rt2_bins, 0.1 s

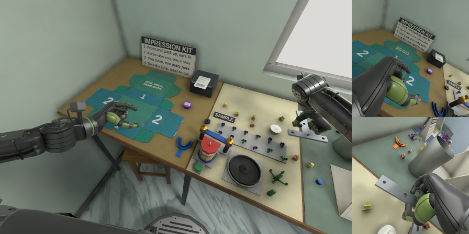R 533 -423 58, 0 0 -100, -12 -99 0, 13, tips 17 26 107, 18 65 108, 6 45 62, -10 42 56, -22 42 51. L 418 219 137, 33 -79 -52, -92 -39 1, 41, tips 15 -9 125, 15 -85 125, 6 -44 75, -10 -40 66, -22 -39 60. Base. Camera 98 13 559, 63 11 -77, 17 -98 0

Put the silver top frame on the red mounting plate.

0 127 136 130 128 128 143 255 128 128 128 128 128 128 128 128 128 128 128 128 128 128 128 128 128 128 128 128 128 147 128 128 128 128 128 128 128 128 128 128 128 128 128 128 128 128 128 128
